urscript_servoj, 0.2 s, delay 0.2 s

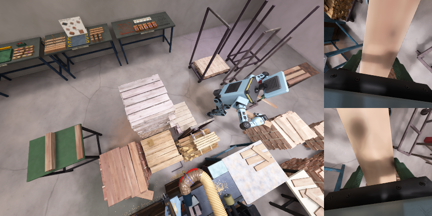R joints 131 69 -93 131 110 -72 54, 384 -209 136, -5 41 -91, -10 91 41, 76. L joints 114 68 -72 131 -72 78 -123, 384 209 142, -4 -42 -91, 9 90 -42, 76. Torso joints 319. Base. Camera -497 -1518 1716, -22 34 -92, 81 58 2
servoj([2.2946, 1.2043, -1.6218, 2.2858, 1.9225, -1.2581, 0.9382]) # right
rq_move(80) # right
servoj([1.9850, 1.1917, -1.2546, 2.2888, -1.2645, 1.3695, -2.1492]) # left
rq_move(80) # left
set_torso([0.319])
set_base([0.000, 0.000, 0.0000])

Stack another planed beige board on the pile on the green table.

servoj([2.2960, 1.2062, -1.6204, 2.2864, 1.9249, -1.2594, 0.9374]) # right
rq_move(102) # right
servoj([1.9865, 1.1921, -1.2532, 2.2894, -1.2621, 1.3703, -2.1484]) # left
rq_move(102) # left
set_base([-0.049, 0.062, -0.0106])
